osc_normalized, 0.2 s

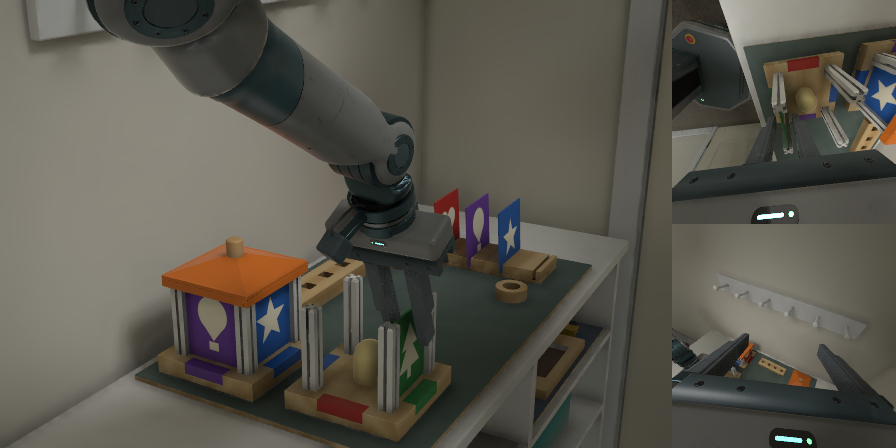R 550 -36 623, 65 57 -50, 66 -75 0, 128. L 398 269 112, 14 -34 -93, 92 40 0, 30. Camera -307 895 577, 76 -56 -34, -60 -80 -1

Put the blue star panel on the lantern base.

[0.000, 0.000, 0.000, 0.000, 0.000, 0.000, -1.00, -0.008, 0.019, 0.044, 0.000, 0.000, 0.000, 0.53]
